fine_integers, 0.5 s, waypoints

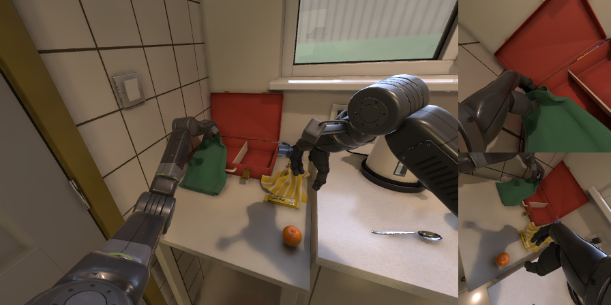R 489 181 1053, -1 0 -100, 49 87 0, 46, tips 15 17 124, 24 77 125, 6 78 125, -10 40 66, -21 39 60. L 632 660 967, 41 16 -90, -84 -32 -44, 2, tips 16 -41 122, 24 -58 125, 6 -57 124, -10 -43 56, -22 -42 51. Base. Head 42 25. Camera 117 66 1337, 62 61 -50, 67 -74 -7
48909,18095,105341,-7932,-30345,5,4576,1473,1655,12443,2359,7712,12548,628,7750,12540,-982,3978,6647,-2099,3932,5976,63171,65970,96654,-22637,15522,-3520,176,1576,-4106,12231,2351,-5836,12469,552,-5730,12406,-1000,-4270,5597,-2184,-4187,5063,0,0,0,7388,4421

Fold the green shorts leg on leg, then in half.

48904,18109,105340,-7931,-30342,10,4567,1470,1665,12444,2361,7694,12546,630,7740,12541,-984,3979,6643,-2074,3933,5991,64051,66134,96732,-22335,15315,-3912,0,1710,-5421,11702,2208,-5042,12178,586,-5075,12126,-1012,-4295,5589,-2137,-4163,5085,-2,0,-1,7380,4422
